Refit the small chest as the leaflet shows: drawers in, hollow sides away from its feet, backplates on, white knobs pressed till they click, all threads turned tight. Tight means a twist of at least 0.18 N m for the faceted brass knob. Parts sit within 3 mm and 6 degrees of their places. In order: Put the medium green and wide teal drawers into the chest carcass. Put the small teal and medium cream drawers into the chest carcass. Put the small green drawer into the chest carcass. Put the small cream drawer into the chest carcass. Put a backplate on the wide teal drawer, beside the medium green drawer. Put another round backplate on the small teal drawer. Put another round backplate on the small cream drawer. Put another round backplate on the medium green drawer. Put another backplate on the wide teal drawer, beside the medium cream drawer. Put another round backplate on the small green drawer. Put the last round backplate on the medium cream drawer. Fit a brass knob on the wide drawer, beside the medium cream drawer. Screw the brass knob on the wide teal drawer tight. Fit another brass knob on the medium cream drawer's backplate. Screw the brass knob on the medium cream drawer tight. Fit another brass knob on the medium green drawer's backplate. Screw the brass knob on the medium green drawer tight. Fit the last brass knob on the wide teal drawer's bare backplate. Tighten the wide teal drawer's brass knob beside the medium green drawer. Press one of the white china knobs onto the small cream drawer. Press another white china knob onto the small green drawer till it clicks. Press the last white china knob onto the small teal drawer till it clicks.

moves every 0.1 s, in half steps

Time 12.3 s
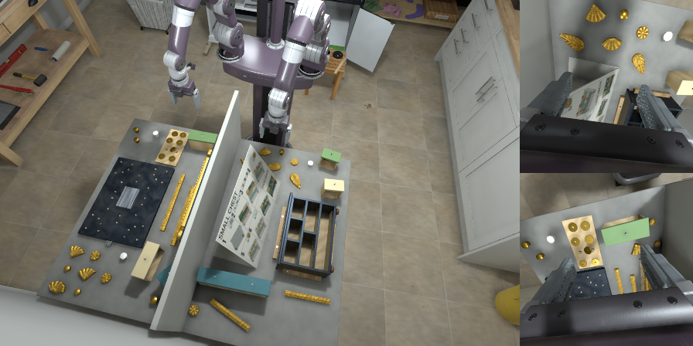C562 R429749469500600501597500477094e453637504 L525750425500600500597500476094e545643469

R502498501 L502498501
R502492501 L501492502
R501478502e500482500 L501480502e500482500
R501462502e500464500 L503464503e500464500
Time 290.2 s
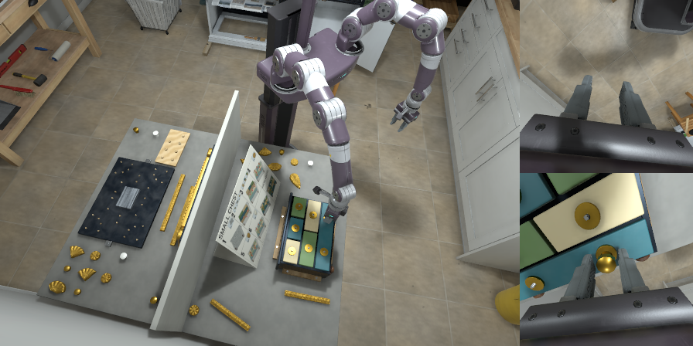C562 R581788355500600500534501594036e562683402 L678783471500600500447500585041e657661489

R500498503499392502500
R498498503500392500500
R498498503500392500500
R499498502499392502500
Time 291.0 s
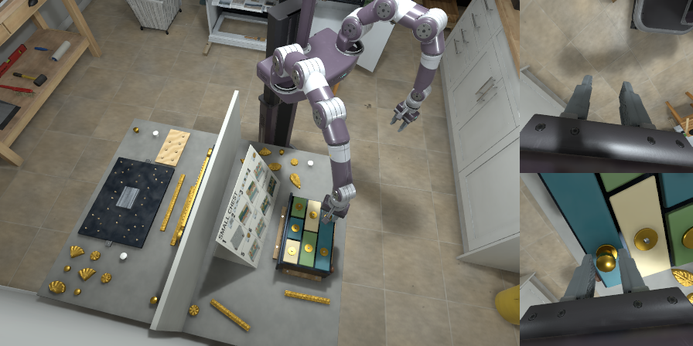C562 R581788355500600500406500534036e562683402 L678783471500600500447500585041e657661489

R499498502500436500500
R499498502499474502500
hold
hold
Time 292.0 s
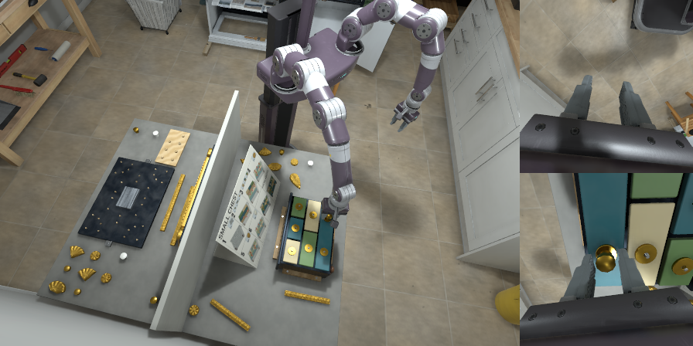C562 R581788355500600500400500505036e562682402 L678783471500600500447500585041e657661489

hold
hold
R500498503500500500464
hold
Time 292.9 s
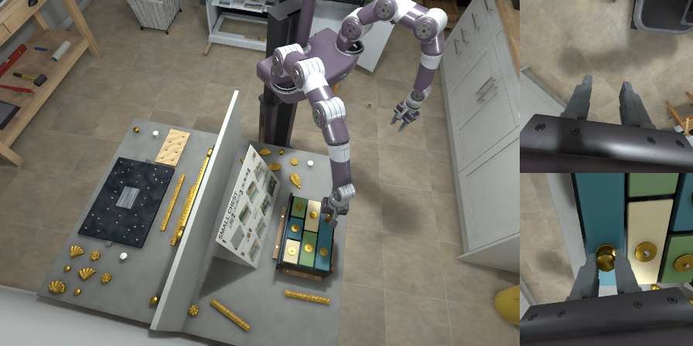C562 R581788355501600500401501513026e562682402 L678783471500600500447500585041e657661489

R499500502500582500500
R499500502500600497500
R499500502500608497500
R498500503501608498500
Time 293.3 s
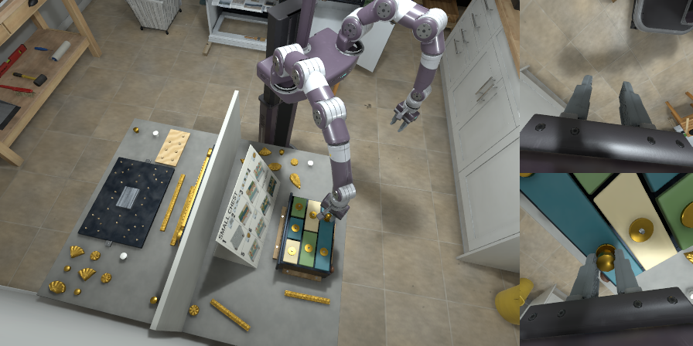C562 R581788355500600500430500571026e562682402 L678783471500600500447500585041e657661489

R498500503500610500500
R498500503500610500500
R498500503498608499500
R498500503500608497500
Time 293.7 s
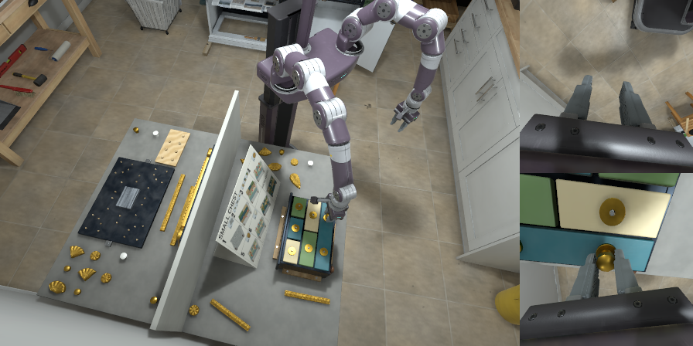C562 R581788355499600500501500600026e562683402 L678783471500600500447500585041e657661489

R499500504500610497500
R498500506500610500500
R498500506500608500500
R496500505501608498500
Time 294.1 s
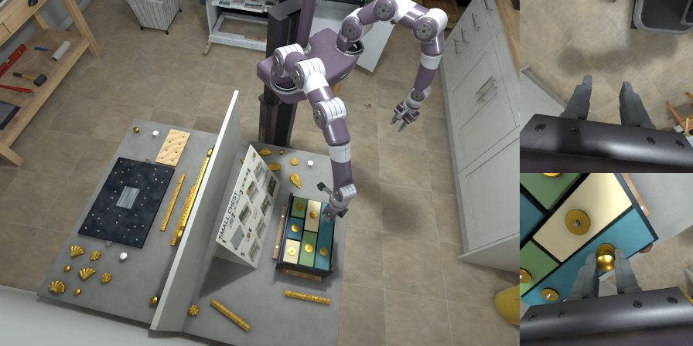C562 R581788355499600500572501570026e562683402 L678783471500600500447500585041e657661489

R496500505501608498500
R498500506501608498500
R499500504501610498500
R499500504501608498500
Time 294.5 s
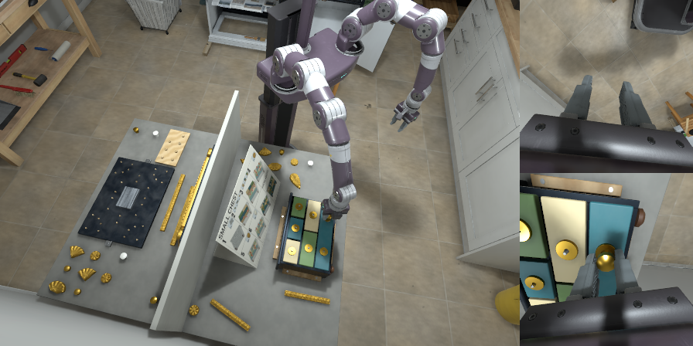C562 R581788355499600500600501498026e562683402 L678783471500600500447500585041e657661489

R499500504501608498500
R501500506500608497500
R501500506500610497500
R501498506500610497500
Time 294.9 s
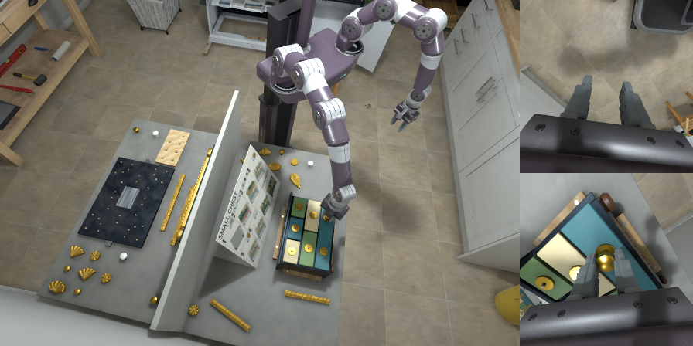C562 R580788355499600500569501428026e562683402 L678783471500600500447500585041e657661489

R502498504500608497500
R502498504500608497500
R502498504500608497500
R500498503500610497500
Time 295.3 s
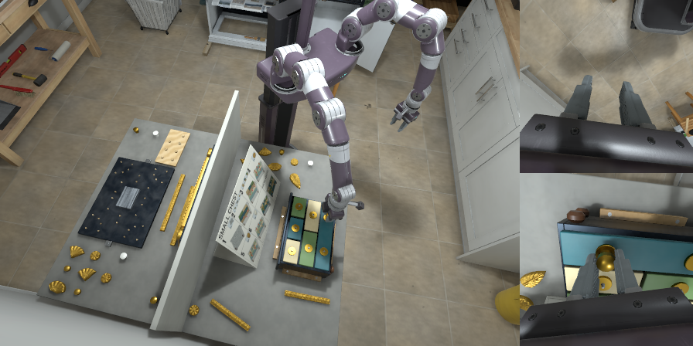C562 R581788355500600501498501400026e562683402 L678783471500600500447500585041e657661489

R500498503500610497500
R502498501500608500500
R502498501500608500500
R502498501500586500500
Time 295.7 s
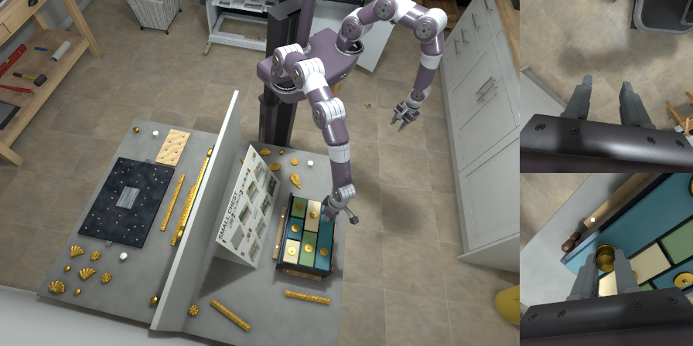C562 R581788355500600500428500431026e562683402 L678783471500600500447500585041e657661489

R499498502498544499500
hold
hold
R499498502500500500510
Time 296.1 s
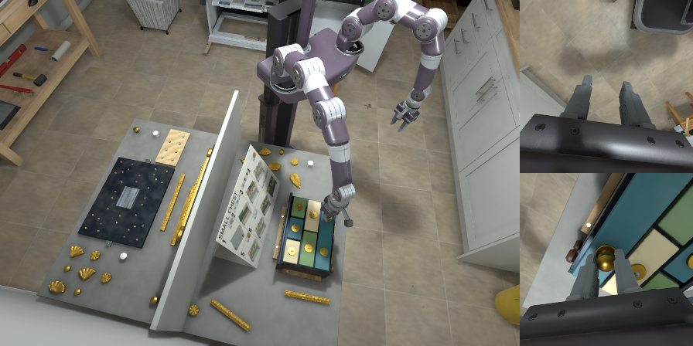C562 R581788355500600500416500446026e562683402 L678783471500600500447500585041e657661489

hold
hold
hold
R499498502500492500500
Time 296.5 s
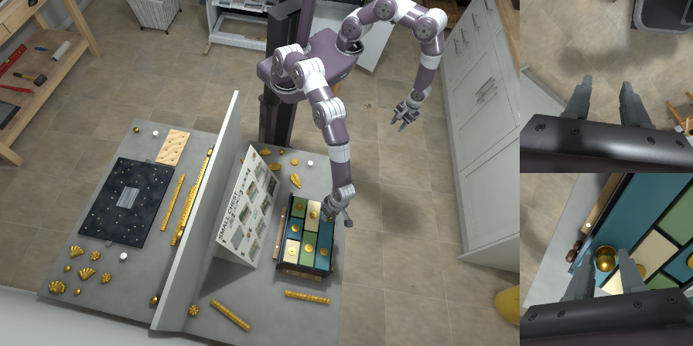C562 R581788355500600500416500446036e562683402 L678783471500600500447500585041e657661489

R500498503500454500500
R499498504500414500500
R498498503500394500500
R499498502500390500500
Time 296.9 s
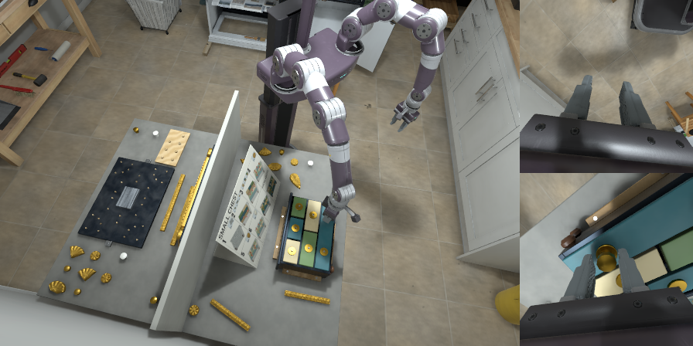C562 R581789355501600500453501412036e562683402 L678783471500600500447500585041e657661489

R499498502499388502500
R499498502499388502500
R499498502500390500500
R500498503500388500500
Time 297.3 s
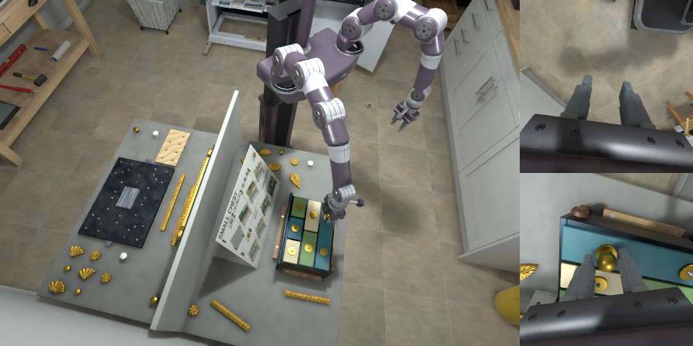C562 R581789355500600501531501405036e562683402 L678783471500600500447500585041e657661489

R498496503500388500500
R498496503499388502500
R499498502499390502500
R500498503500390500500
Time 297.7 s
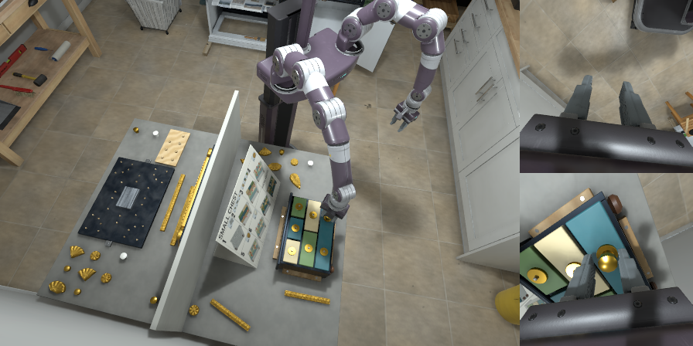C562 R581788355500600500590500457036e562683402 L678783471500600500447500585041e657661489

R499498502500388500500
R499498502499388502500
R499498502499388502500
R500498503499388502500
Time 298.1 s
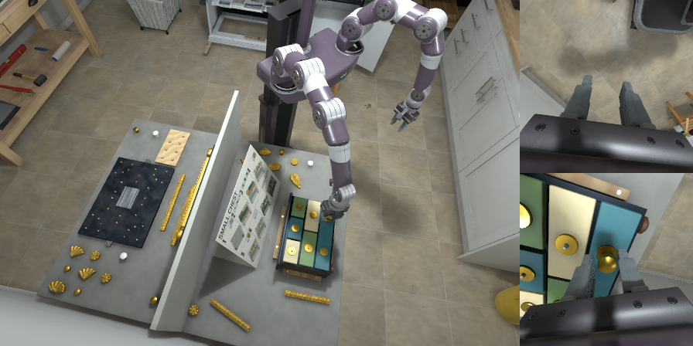C562 R581788355500600500594500535036e562683402 L678783471500600500447500585041e657661489

R499498502500388500500
R498498503500390500500
R499498502499390502500
R499498502499388502500
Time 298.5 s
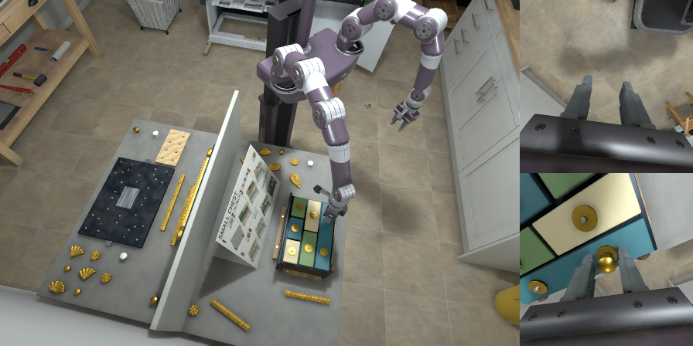C562 R581788355500600500549500587036e562683402 L678783471500600500447500585041e657661489

R500498503499388502500
R499498502499388502500
R499498502499390502500
R498498503500388500500
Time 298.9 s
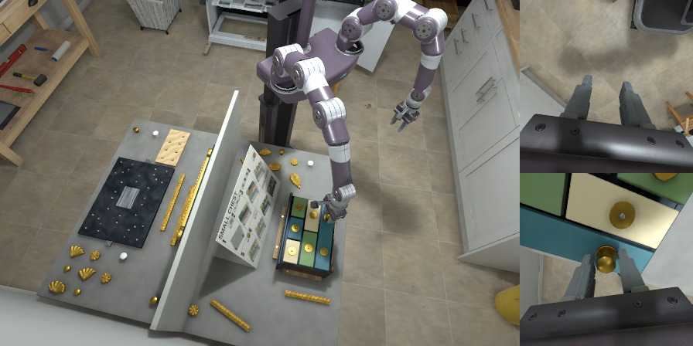C562 R581789355500600499461500592036e562683402 L678783471500600500447500585041e657661489

R499498504500388500500
R500498503499388502500
R499496502499388502500
R499496502500396500500
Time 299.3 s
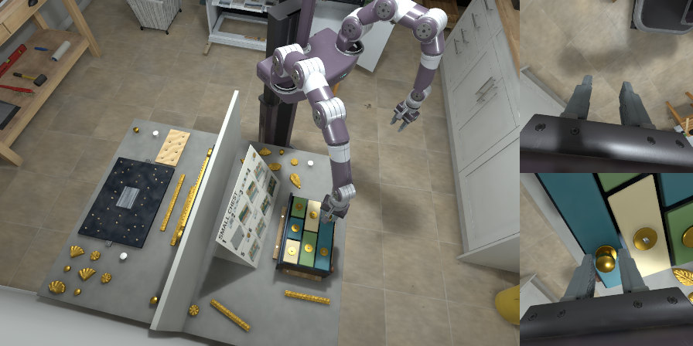C562 R581789355500600500406500535036e562683402 L678783471500600500447500585041e657661489

R499498502500434500500
hold
hold
hold
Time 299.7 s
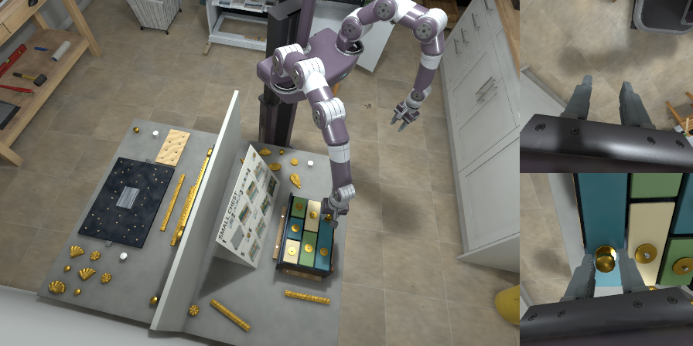C562 R581789355500600500400500506036e562683402 L678783471500600500447500585041e657661489

R500498503500500500464
hold
hold
hold
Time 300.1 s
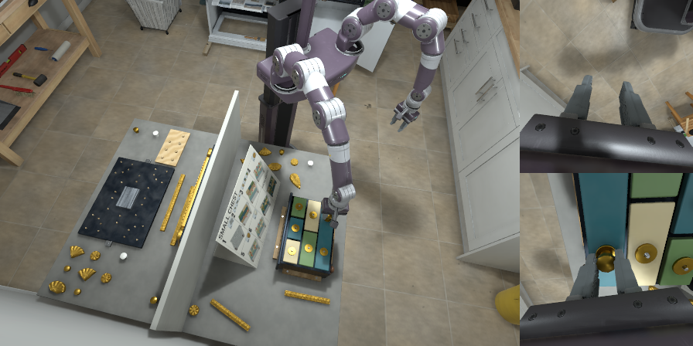C562 R581789355500600500400500506026e562683402 L678783471500600500447500585041e657661489

R499498502500510500500
R499498502498524499500
R499500502498550499500
R499500502500582500500
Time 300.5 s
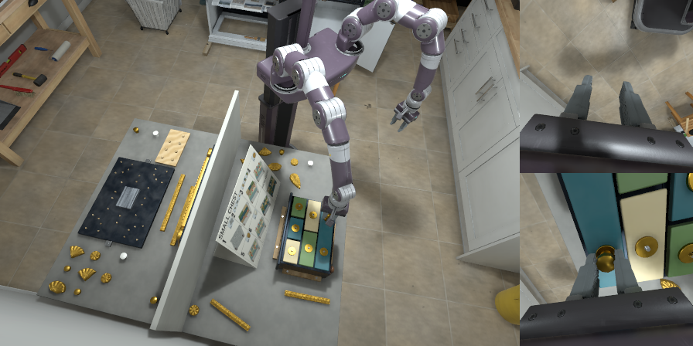C562 R581789355500600499405500532026e562683402 L678783471500600500447500585041e657661489

R499500502501602498500
R499500502500606497500
R498500503500608497500
R498500503501610498500
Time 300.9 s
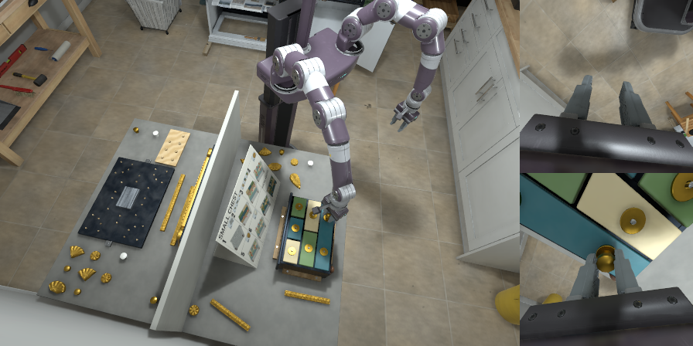C562 R581789355500600499454501589026e562683402 L678783471500600500447500585041e657661489

R498500503501610498500
R498500503500610500500
R498500503500608500500
R498498503500608500500
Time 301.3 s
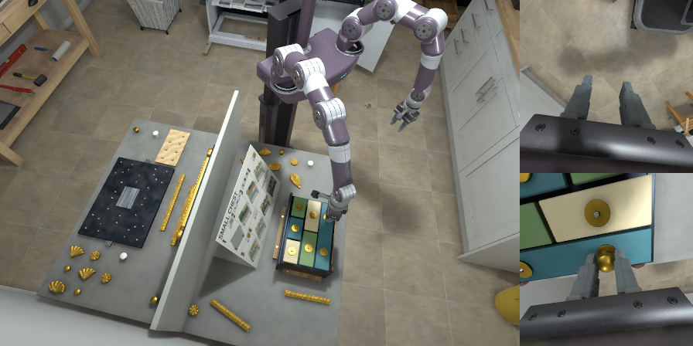C562 R581789355499600500531500595026e562683402 L678783471500600500447500585041e657661489

R499498504498608499500
R499498504500608497500
R498498503500608497500
R498498503501610498500
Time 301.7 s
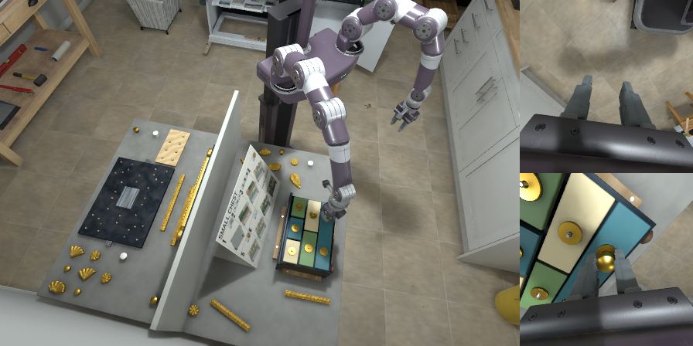C562 R581789355500600500589500545026e562683402 L678783471500600500447500585041e657661489

R499498504501610498500
R500498503501610498500
R500498503501608498500
R500498503501608498500
